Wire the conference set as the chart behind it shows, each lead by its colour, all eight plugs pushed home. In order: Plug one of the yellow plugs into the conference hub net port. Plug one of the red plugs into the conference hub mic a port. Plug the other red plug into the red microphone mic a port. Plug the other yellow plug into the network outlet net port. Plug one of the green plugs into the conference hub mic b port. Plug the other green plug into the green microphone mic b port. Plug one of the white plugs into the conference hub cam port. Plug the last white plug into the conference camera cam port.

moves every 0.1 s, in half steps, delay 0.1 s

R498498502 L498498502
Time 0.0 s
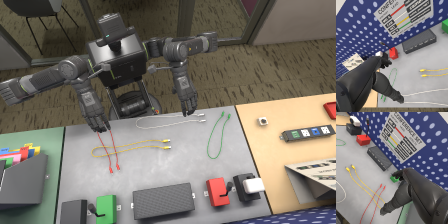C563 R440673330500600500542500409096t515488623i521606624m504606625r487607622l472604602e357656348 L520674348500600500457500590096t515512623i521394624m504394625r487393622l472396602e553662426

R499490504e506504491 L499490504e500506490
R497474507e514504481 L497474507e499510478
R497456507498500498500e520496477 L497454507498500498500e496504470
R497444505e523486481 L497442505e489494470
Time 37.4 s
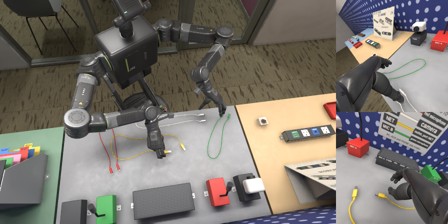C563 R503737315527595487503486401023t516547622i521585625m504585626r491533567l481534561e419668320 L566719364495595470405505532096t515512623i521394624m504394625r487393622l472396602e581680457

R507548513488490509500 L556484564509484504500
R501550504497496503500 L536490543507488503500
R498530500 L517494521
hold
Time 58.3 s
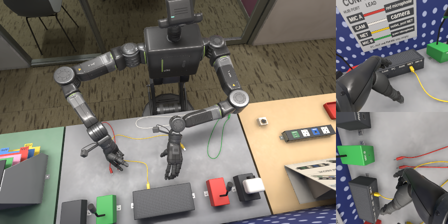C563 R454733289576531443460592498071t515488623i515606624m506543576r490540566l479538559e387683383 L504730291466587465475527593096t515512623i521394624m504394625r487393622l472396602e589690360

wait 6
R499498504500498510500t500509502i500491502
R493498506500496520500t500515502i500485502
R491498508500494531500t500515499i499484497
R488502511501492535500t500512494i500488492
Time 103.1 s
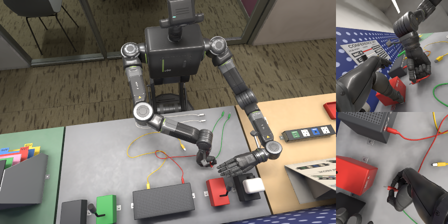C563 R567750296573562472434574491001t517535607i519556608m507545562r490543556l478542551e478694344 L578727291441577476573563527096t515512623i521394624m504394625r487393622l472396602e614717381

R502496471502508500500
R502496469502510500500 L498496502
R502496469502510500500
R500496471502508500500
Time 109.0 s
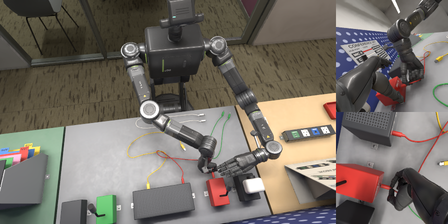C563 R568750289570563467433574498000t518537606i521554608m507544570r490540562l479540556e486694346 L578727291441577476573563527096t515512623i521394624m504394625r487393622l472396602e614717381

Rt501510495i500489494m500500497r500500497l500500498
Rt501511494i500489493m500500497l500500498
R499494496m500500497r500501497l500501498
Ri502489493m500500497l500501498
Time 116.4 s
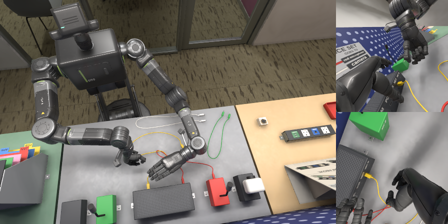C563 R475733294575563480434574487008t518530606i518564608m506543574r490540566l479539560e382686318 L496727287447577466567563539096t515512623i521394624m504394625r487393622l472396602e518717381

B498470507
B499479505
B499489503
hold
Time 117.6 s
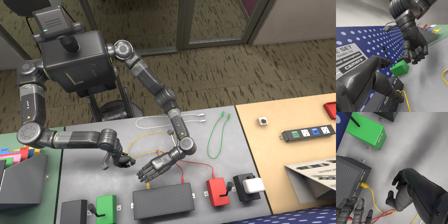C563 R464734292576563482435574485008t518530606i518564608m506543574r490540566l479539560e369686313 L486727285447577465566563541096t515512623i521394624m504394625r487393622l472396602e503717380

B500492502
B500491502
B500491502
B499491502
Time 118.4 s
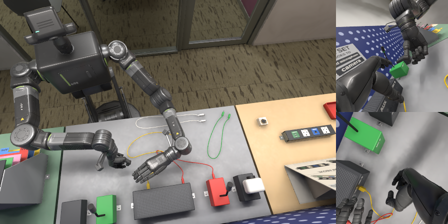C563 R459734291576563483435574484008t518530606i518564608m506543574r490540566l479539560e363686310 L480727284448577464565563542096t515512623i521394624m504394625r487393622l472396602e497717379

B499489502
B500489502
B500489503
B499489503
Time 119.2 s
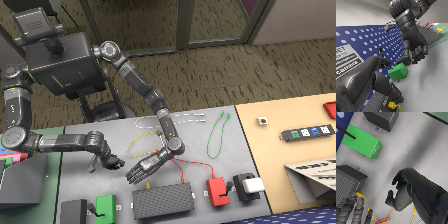C563 R452734289576563484435574483008t518530606i518564608m506543574r490540566l479539560e356686307 L473727283448577463565563542096t515512623i521394624m504394625r487393622l472396602e489717378

B500491502
B500492502
B500492502
B499493502
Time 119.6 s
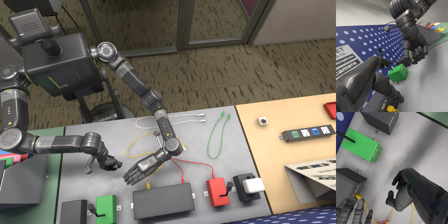C563 R449734288576563484435574483008t518530606i518564608m506543574r490540566l479539560e353686306 L470727282448577463564563543096t515512623i521394624m504394625r487393622l472396602e485717378

B499494502
B500495501
B500495501
B500496501
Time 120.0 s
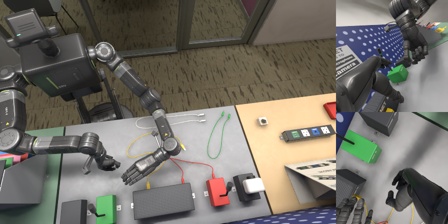C563 R447733288576563484435574483008t518530606i518564608m506543574r490540566l479539560e351686305 L469727282449577463564563543096t515512623i521394624m504394625r487393622l472396602e483717377

B500497501
hold
B500499500
hold
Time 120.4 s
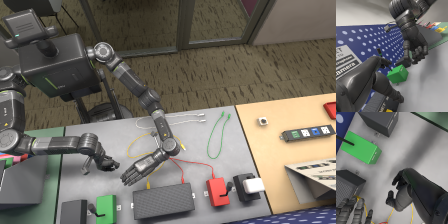C563 R446734288576563485435574482008t518530606i518564608m506543574r490540566l479539560e350686304 L468727281449577463564563543096t515512623i521394624m504394625r487393622l472396602e482717377

hold
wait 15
Lt500497501i500503501m500504500r500504500l500503501
Lt499485502m500517501r500512502l500514506
Lt498475503i501503501m500518501r499518503l497516507
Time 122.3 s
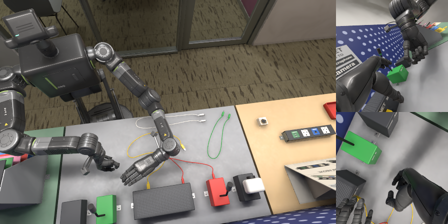C563 R446734288576563485435574482008t518530606i518564608m506543574r490540566l479539560e350686304 L468727281449577463564563543096t515512623i521395624m504394625r488394622l472396603e481717377

Lt499459502i501503501m500515500r496519502l496516505
Lt501461497r497518500l497517504
Lt503466495i500502500r499518499l499517502
Lr502518497l501516501
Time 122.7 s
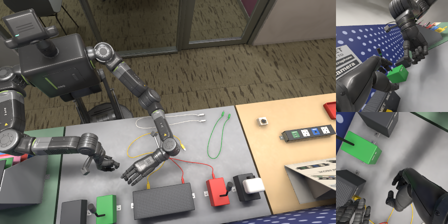C563 R446734288576563485435574482008t518530606i518564608m506543574r490540566l479539560e350686304 L468727281449577463564563543051t514472626i522399626m504414626r484417624l468417610e481717377

Li500501500r502517496l504515499
Li499505500r502516495l505514498
Li499506501r502516494l506514497
Li500505500r502515493l505514496
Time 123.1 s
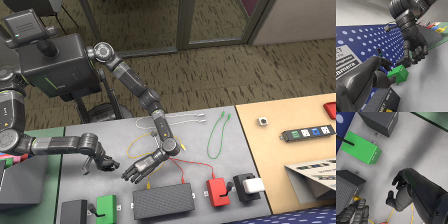C563 R446734288576563485435574482008t518530606i518564608m506543574r490540566l479539560e350686304 L468727281449577463564563543031t516453622i522402626m504414626r486439620l471438610e481717377

Li500506500r502514492l505513495
Lr502513491l505513494
Li500506500r502513490l505512493
Li500505499r502512489l505511492
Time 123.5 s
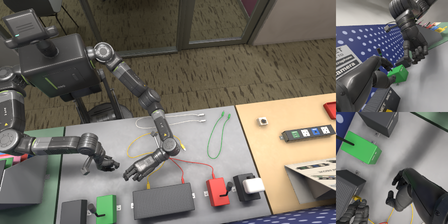C563 R446734288576563485435574482008t518530606i518564608m506543574r490540566l479539560e350686304 L468727281449577463564563543026t516453622i521410626m504414626r489457610l478455605e481717377

L497496503r502511488l504508493
Lr501509488l504505494
Lr501506490l503503495
Lr500503492l502502495
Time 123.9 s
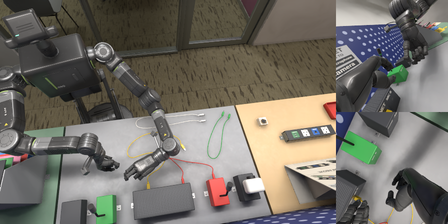C563 R446734288576563485435574482008t518530606i518564608m506543574r490540566l479539560e350686304 L468727282449577463564563543023t516453622i521415625m504414626r491472596l481467595e482717377

Lr500501494l502501496
Lr500500494l503501496
L498496502497504497500r500500494l503501495
L503498505496508489500r500500494l503501495
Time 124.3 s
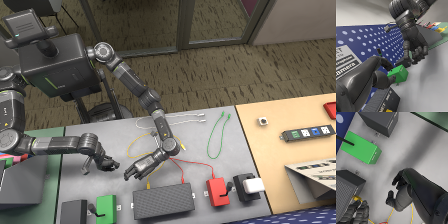C563 R446734288576563485435574482008t518530606i518564608m506543574r490540566l479539560e350686304 L468727282449577463564563543024t516453622i521415625m504414626r492474587l481470590e482717377

L508498509492514481500r500499495l502501495
L513498514489520476500r500499495l502500495
L514498516486524472500r499499495l502500495
L514500516486526470500r499498495l502500495
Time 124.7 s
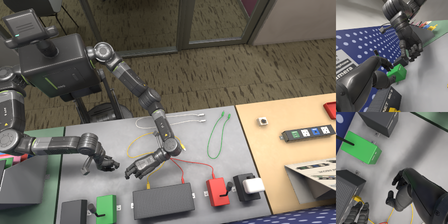C563 R446734288576563485435574482008t518530606i518564608m506543574r490540566l479539560e350686304 L470727283454581463574558534024t516453622i521415625m504414626r492473580l482471583e482714375

L514500517486526470500r499498496l502500495
L516498517487524470500r500498496l502500495
L516498517487524470500r500498496l502500495
L516498517487524470500r500497496l502499495
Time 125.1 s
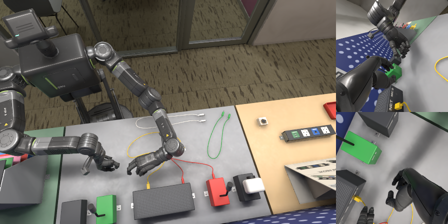C563 R446734288576563485435574482008t518530606i518564608m506543574r490540566l479539560e350686304 L474728286464585462588544515024t516453622i521415625m504414626r491471574l482471577e483708373

L514500517486526470500r499497496l502499495
L514500517486526470500r499497496l501499495
L514500516488528472500l501499495
L516500517488528472500l501499496
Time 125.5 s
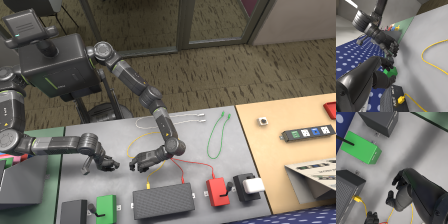C563 R446734288576563485435574482008t518530606i518564608m506543574r490540566l479539560e350686304 L477729289473587459596529498024t516453622i521415625m504414626r491468568l482471572e484705373

L516500517488530474500l501498496
L518500517490530473500r500500501l501498496
L518500517493532475500l501498496
L516500517491532475500l500498496
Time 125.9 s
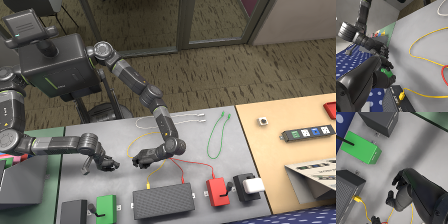C563 R446734288576563485435574482008t518530606i518564608m506543574r490540566l479539560e350686304 L482729292482588456597507475024t516453622i521415625m504414626r491467566l481469566e485701372

L516502517491532475500l500498496
L516500517491530475500l500498496
L518500519493530475500
L518500519491532475500l501499499
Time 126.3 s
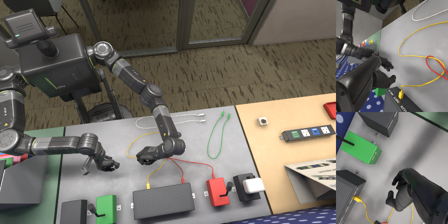C563 R446734288576563485435574482008t518530606i518564608m506543574r490540566l479539560e350686304 L486730295487588454589490455024t516453622i521415625m504414626r491467567l480466561e485698372

L518500517491532475500
L518500517493534477500e510480508
L518500517495534477500e512472508
L518500519497534478500e511470504
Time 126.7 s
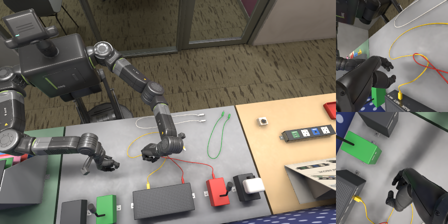C563 R446734288576563485435574482008t518530606i518564608m506543574r490540566l479539560e350686304 L490731298491587451574473438024t516453622i521415625m504414626r491467567l481466560e487696374

L518500517499534478500e507472505
L520502518500534480500e507474503
L520500516500536480500e505478505
L520500516500536480500e506478507
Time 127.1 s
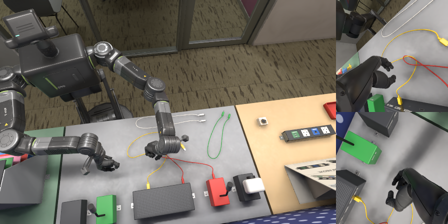C563 R446734288576563485435574482008t518530606i518564608m506543574r490540566l479539560e350686304 L494731301492587452553463424024t516453622i521415625m504414626r491467567l481466560e489690375

L518500517499536478500
L518500519499534478500
L518500519500534480500
L522500518502534479500e508482510
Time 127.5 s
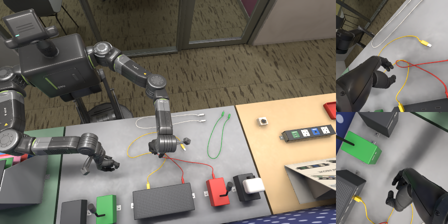C563 R446734288576563485435574482008t518530606i518564608m506543574r490540566l479539560e350686304 L498732303493588453530457415024t516453622i521415625m504414626r491467567l481466560e491687378

L522500516504536479500e506480509
L520500516508536478500e503482505
L520500516508534480500
L520500516510534479500
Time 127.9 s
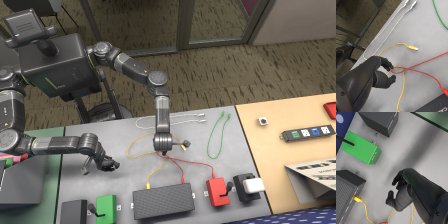C563 R446734288576563485435574482008t518530606i518564608m506543574r490540566l479539560e350686304 L503733307495590457500457410024t516453622i521415625m504414626r491467567l481466560e493684380

L522500516510534479500
L520500516512534479500
L520500518512534479500
L520500518510534479500
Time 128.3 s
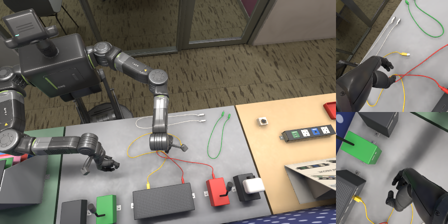C563 R446734288576563485435574482008t518530606i518564608m506543574r490540566l479539560e350686304 L508734310498593464473465410024t516453622i521415625m504414626r491467567l481466560e494683382

L520500518510532479500
L520500516514532479500
L520500516516530478500
L522502516518530480500
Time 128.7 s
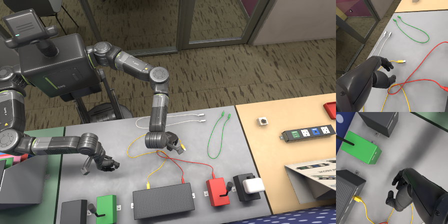C563 R446734288576563485435574482008t518530606i518564608m506543574r490540566l479539560e350686304 L513734314504596471449477417024t516453622i521415625m504414626r491467567l481466560e495681384

L522502518520528479500
L522502518520528477500
L520500518520528477500
L522500518520528477500
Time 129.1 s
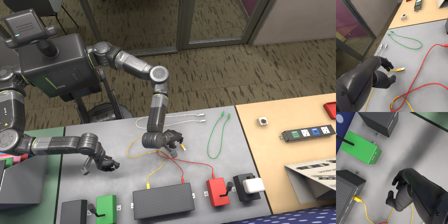C563 R446734288576563485435574482008t518530606i518564608m506543574r490540566l479539560e350686304 L518735318513598482431496427024t516453622i521415625m504414626r491467567l481466560e496681385

L522508518522526479500
L520522518522526479500
L515538513517522482500
L508554509
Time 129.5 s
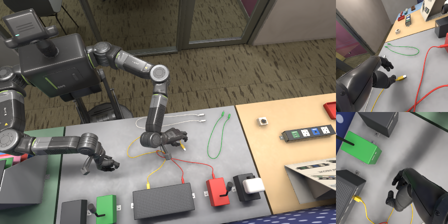C563 R446734288576563485435574482008t518530606i518564608m506543574r490540566l479539560e350686304 L523737321525597493420516442024t516453622i521415625m504414626r491467567l481466560e497681387

L501550504
hold
L498504500500500498500
hold
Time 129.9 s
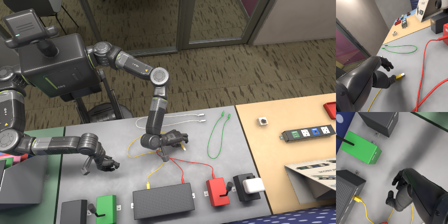C563 R446734288576563485435574482008t518530606i518564608m506543574r490540566l479539560e350686304 L524746322529596495418522447024t516453622i521415625m504414626r491467567l481466560e496684387

hold
L500512500500498500500
L502526498
L500536498500498502500
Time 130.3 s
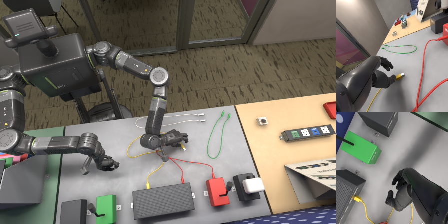C563 R446734288576563485435574482008t518530606i518564608m506543574r490540566l479539560e350686304 L525747322529596495418522447024t516453622i521415625m504414626r491467567l481466560e496685386

L498534500
L498526502
L498516502
L498506500
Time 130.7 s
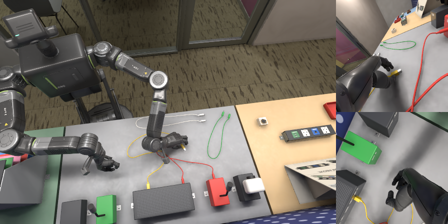C563 R446734288576563485435574482008t518530606i518564608m506543574r490540566l479539560e350686304 L525754322528596496418522447024t516453622i521415625m504414626r491467567l481466560e495688385

hold
hold
Lt501501500
Lt501500499
Lt502499500i500513501m500513500
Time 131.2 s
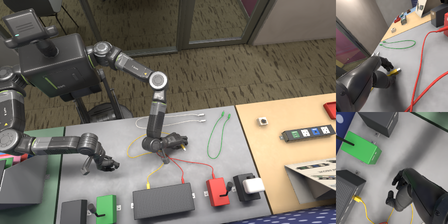C563 R446734288576563485435574482008t518530606i518564608m506543574r490540566l479539560e350686304 L525755322528596496418522447023t517452621i521415625m504414626r491467567l481466560e495689384

Lt501501501i502508502m499508503
Lt502497500i502509502m499514499
Lt500497499i501511500m499516496
L496500501500500500500i499513499m500517495
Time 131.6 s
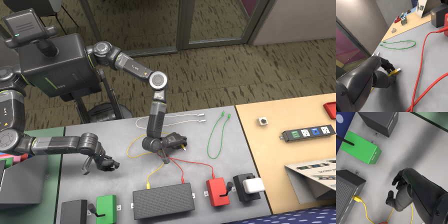C563 R446734288576563485435574482008t518530606i518564608m506543574r490540566l479539560e350686304 L525755322529596496419522446011t518451621i523425627m503425627r491467567l481466560e495689384

Lt499497498i498514498m500511496
Lt498494496i498515497m500510496
Lt497491495i499516497m500510496
Lt497487493i499516496m501510495
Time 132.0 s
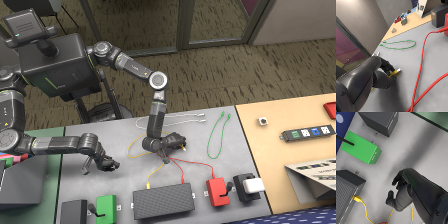C563 R446734288576563485435574482008t518530606i518564608m506543574r490540566l479539560e350686304 L525755322529596496419522446006t518454621i522431627m502435623r491467567l481466560e495689384

Lt497482491m501511495
Lt497478489
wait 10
L498500502
L498498502
L498490502
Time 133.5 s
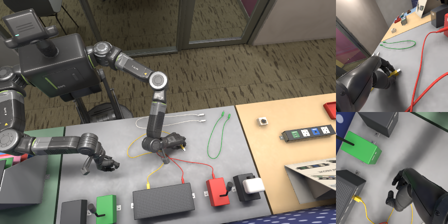C563 R446734288576563485435574482008t518530606i518564608m506543574r490540566l479539560e350686304 L525755322529596496419522446005t516453621i522431627m501435623r491467567l481466560e495689384

L498478502
L498454500
L496438501
L496448501
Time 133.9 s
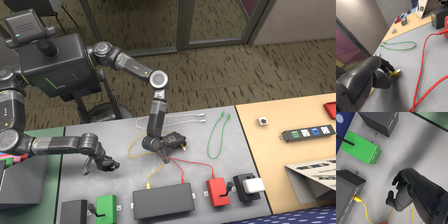C563 R446734288576563485435574482008t518530606i518564608m506543574r490540566l479539560e350686304 L525752322529596496419522446005t516453621i522431627m501435623r491467567l481466560e496687385

hold
hold
hold
hold
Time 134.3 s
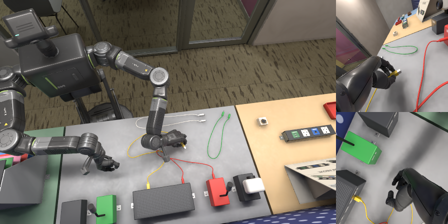C563 R446734288576563485435574482008t518530606i518564608m506543574r490540566l479539560e350686304 L525745322528596496418522446005t516453621i522431627m501435623r491467567l481466560e496684386

hold
hold
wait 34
L472488496497502507500
L445478491493504516500
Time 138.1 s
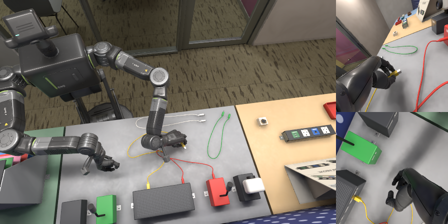C563 R446734288576563485435574482008t518530606i518564608m506543574r490540566l479539560e350686304 L525745322528596496418522446005t516453621i522431627m501435623r491467567l481466560e496684386

L415468485489508523500
R495494503 L400464482487510527500
R481476508497494503500 L391462478486512532500
R466456515491488506500 L389462477487512534500
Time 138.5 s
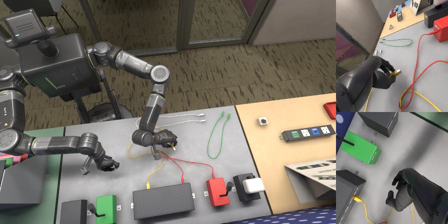C563 R446733288576563485435574482008t518530606i518564608m506543574r490540566l479539560e349686304 L508740319513598487413505450005t516453621i522431627m501435623r491467567l481466560e497682387

R448430523486480511500 L389462479487510534500
R437418530484476514500 L389462479487510534500
R433408531485472515500 L389462479485512534500e493488487
R431408533483472516500 L389464477485512534500
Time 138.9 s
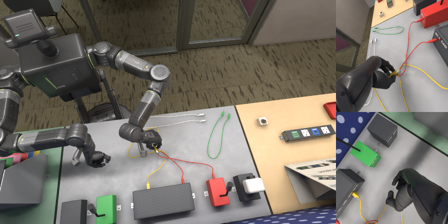C563 R436720293573567489434567467008t518530606i518564608m506543574r490540566l479539560e343678302 L486733314489597478412481457005t516453621i522431627m501435623r491467567l481466560e496680386

R431408533483472516500 L389468477487512534500
R431406533483472516500 L388474473487510534500
R431408533485472515500 L391486466487510534500
R431410533485472515500 L391498460485510534500
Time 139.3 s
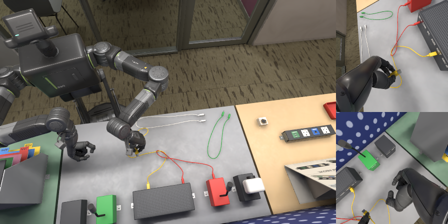C563 R423703299568573494435555447008t518530606i518564608m506543574r490540566l479539560e333666302 L464727308467590470416458467005t516453621i522431627m501435623r491467567l481466560e495679383

R431416531483472516500 L394510455485510534500
R430426525481472516500e439432519 L393516451487510534500
R430466509481470516500e434452516 L395520449487508534500
R431508492481470516500 L395520449486508532500
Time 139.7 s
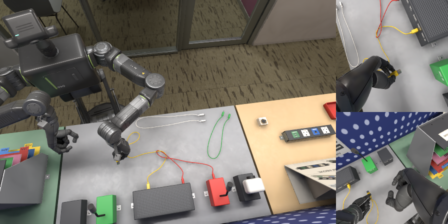C563 R409688304561579497442541430008t518530606i518564608m506543574r490540566l479539560e323654304 L442729298446577466426437477005t516453621i522431627m501435623r491467567l481466560e490684376

R433552475481470518500 L395522449486508532500
R438574466481470516500 L395522449486508532500
R439588462483470516500 L395522449485508534500
R439588462483472516500 L395522449485508534500
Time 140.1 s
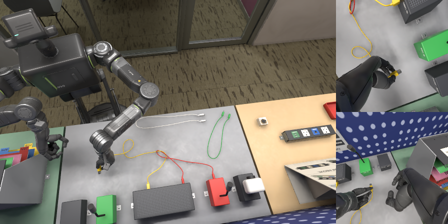C563 R396699299552585498455525414008t518530606i518564608m506543574r490540566l479539560e309656304 L421733288429560463440421487005t516453621i522431627m501435623r491467567l481466560e483692368

R439586464481472516500 L397522450484510532500
R441586463481472516500 L397522450484510532500
R442586465481472514500 L402526445486508532500
R443586465483472514500 L411530439488506529500
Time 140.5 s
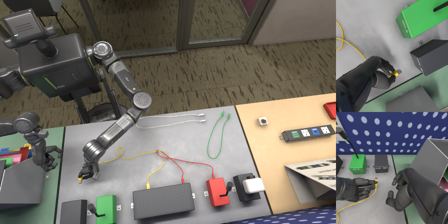C563 R384716291543590497471510405008t518530606i518564608m506543574r490540566l479539560e295667304 L400737278415539464459409498005t516453621i522431627m501435623r491467567l481466560e474701361

R451574470484476514500 L446536438492504518500
R460558476488482511500 L480536443
R477532489491490506500 L503524465
L506510489498500500500
